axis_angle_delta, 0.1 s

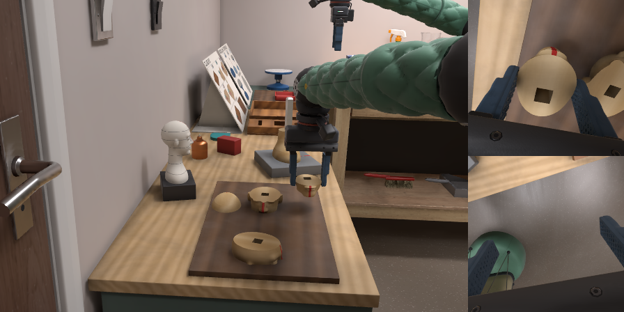R 677 -641 1095, 0 0 -100, 0 -100 0, 110. L 756 -50 842, 0 0 -100, 99 13 0, 57. Camera 784 937 1207, 13 -94 -30, -99 -15 1

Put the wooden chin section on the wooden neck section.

right position: -0.1 0.0 0.1; rotation: 0.79 -0.03 0.61 0.1
left position: 0.3 -2.3 3.8; rotation: 0.00 0.00 1.00 12.0; gripper: 4.8
